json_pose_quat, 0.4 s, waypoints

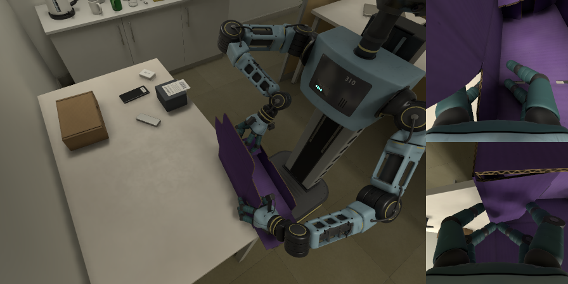R 427 -90 884, 60 -9 -79, 19 98 4, 65, tips 18 -26 130, 19 55 131, -19 8 126, -19 -8 126. L 539 108 834, 6 -85 -53, -95 11 -28, 29, tips 19 23 131, 19 -23 131, -19 -23 131, -19 21 130. Base. Camera 826 299 1618, -34 -49 -80, -84 54 3
{"right": {"position": [0.427, -0.090, 0.884], "rotation": [0.322, 0.097, 0.942, -0.014], "gripper": 0.065, "thumb": [0.018, -0.026, 0.130], "index": [0.019, 0.055, 0.131], "middle": [-0.019, 0.008, 0.126], "ring": [-0.019, -0.008, 0.126]}, "left": {"position": [0.539, 0.108, 0.834], "rotation": [0.267, 0.530, -0.695, 0.405], "gripper": 0.029, "thumb": [0.019, 0.023, 0.131], "index": [0.019, -0.023, 0.131], "middle": [-0.019, -0.023, 0.131], "ring": [-0.019, 0.021, 0.130]}, "base": [0.000, 0.000, 0.000]}

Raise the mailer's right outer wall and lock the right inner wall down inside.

{"right": {"position": [0.428, -0.082, 0.876], "rotation": [0.348, 0.055, 0.928, -0.125], "gripper": 0.070, "thumb": [0.018, -0.025, 0.130], "index": [0.019, 0.061, 0.131], "middle": [-0.019, 0.009, 0.126], "ring": [-0.019, -0.009, 0.126]}, "left": {"position": [0.539, 0.104, 0.820], "rotation": [0.267, 0.531, -0.694, 0.407], "index": [0.019, -0.022, 0.131], "ring": [-0.019, 0.050, 0.133]}}
